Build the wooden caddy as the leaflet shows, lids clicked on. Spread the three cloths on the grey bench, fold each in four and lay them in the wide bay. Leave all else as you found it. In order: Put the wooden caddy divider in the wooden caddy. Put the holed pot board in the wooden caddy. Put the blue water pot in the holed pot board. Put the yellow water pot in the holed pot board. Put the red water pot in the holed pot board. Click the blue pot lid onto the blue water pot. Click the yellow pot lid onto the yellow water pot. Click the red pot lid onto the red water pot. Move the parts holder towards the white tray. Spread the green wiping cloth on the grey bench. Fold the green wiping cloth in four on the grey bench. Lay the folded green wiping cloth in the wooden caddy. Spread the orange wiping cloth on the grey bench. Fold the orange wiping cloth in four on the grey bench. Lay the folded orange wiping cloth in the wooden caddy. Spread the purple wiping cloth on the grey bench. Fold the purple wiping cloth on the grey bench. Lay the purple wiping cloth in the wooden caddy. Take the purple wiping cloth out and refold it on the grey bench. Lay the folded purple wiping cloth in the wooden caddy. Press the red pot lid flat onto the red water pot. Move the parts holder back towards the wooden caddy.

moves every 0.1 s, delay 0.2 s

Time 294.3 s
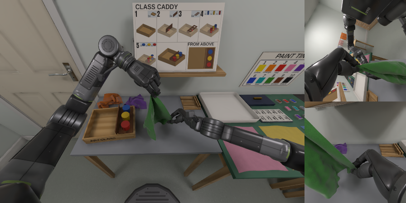C544 R523620339431572512511495599000t515538625i524548625m507549626r490543556l478542551e621582269 L501568333554584510444527578000t514461626i524452625m507452626r490457556l478458551e421580309 E500542

R524488496503497494500 L500509498494489503500
R523488496503497494500 L500509498494489503500
R522487496502497493500 L499509497494489503500
R520484496502496493500 L499509497494489502500e489504494
R519483496502496493500 L499509498495488502500
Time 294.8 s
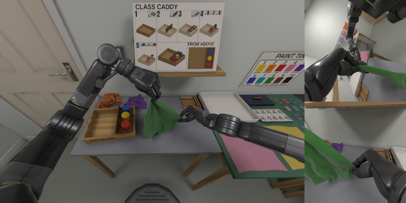C544 R536616338439578512505489599000t515538625i524548625m507549626r490543556l478542551e628572262 L501573333547587511429531563000t514461626i524451625m507452626r490457556l478458551e417584307 E500542

R518483495503496494500 L499509498494488503500
R517482495503496494500 L499510498494488503500
R515481495502497493500 L499509498494489503500
R513481496502497493500 L499509498494489503500
R512480496502497494500 L499509498494489503500
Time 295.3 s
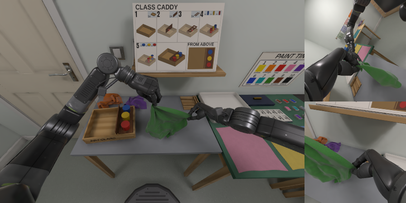C544 R546609336447584511498485599000t515538625i524548625m507549626r490543556l478542551e632563254 L501578332541591510417533546000t515461626i524451625m507452626r490457556l478458551e412586304 E500542

R510480495502496494500 L499509498495489502500
R508480495502496494500 L499508498495489502500
R507480495502497494500 L499507498495490502500
R506480496502497494500 L498508499495490503500
R504481496502497495500 L498508499495490503500
